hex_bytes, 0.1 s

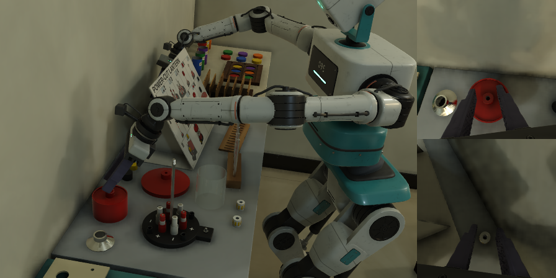R -146 766 1714, -37 85 -38, -71 0 70, 36. L -212 719 1045, -53 85 -5, -10 0 100, 40. Base. Camera 819, 3 48 88, 100 -7 0

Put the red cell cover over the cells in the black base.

800800800800800800B757CA805846800800800B0D800800800
